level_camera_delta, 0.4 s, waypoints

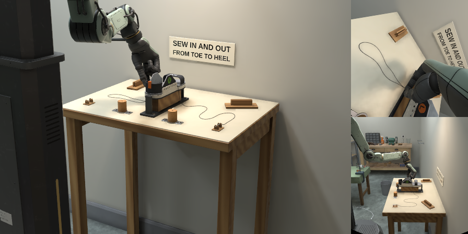R -103 495 1833, 17 89 -43, 51 30 81, 0, tips 18 47 149, 22 62 150, 8 53 82, -13 49 72. Base. Camera 1380, 0 33 95, 100 -1 0

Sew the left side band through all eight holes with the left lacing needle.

R505501497505498501500t502507498i501494498m500500500r500500500
